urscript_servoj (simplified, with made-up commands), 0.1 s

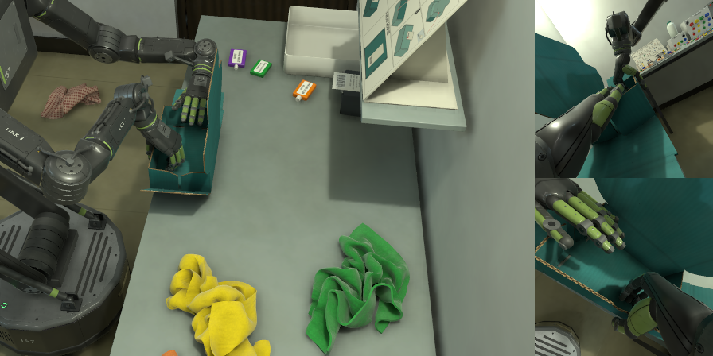R joints 71 26 -90 105 49 -83 83, 439 -37 821, -25 1 -97, 97 -1 -25, 33, tips 15 21 125, 21 66 124, 4 71 124, -12 68 121, -28 70 109. L joints 33 18 -12 64 93 -91 -78, 487 116 809, -10 -56 -82, -9 83 -56, 29, tips 56 -104 74, 27 -143 97, 4 -153 102, -18 -145 97, -40 -127 80. Torso joints 394. Base. Camera 746 -1184 2028, -2 68 -74, 100 7 4
right: servoj([1.2423, 0.4489, -1.5670, 1.8402, 0.8619, -1.4502, 1.4494])
right: rq_move(167)
right: set_thumb([0.015, 0.021, 0.125])
right: set_index([0.021, 0.066, 0.124])
right: set_middle([0.004, 0.071, 0.124])
right: set_ring([-0.012, 0.068, 0.121])
right: set_little([-0.028, 0.070, 0.109])
left: servoj([0.5685, 0.3216, -0.2128, 1.1096, 1.6297, -1.5839, -1.3664])
left: rq_move(177)
left: set_thumb([0.056, -0.104, 0.074])
left: set_index([0.027, -0.143, 0.097])
left: set_middle([0.004, -0.153, 0.102])
left: set_ring([-0.018, -0.145, 0.097])
left: set_little([-0.040, -0.127, 0.080])
set_torso([0.394])
set_base([0.000, 0.000, 0.0000])

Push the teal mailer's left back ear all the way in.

right: servoj([1.2305, 0.4469, -1.5761, 1.8268, 0.8686, -1.4436, 1.4412])
right: rq_move(158)
right: set_index([0.021, 0.073, 0.126])
right: set_middle([0.004, 0.073, 0.125])
right: set_ring([-0.013, 0.068, 0.122])
left: servoj([0.5697, 0.3047, -0.2286, 1.0777, 1.6135, -1.5775, -1.3554])
left: set_thumb([0.055, -0.105, 0.075])
left: set_index([0.026, -0.143, 0.097])
left: set_ring([-0.018, -0.144, 0.098])
left: set_little([-0.042, -0.127, 0.077])
set_base([0.000, 0.000, -0.0001])
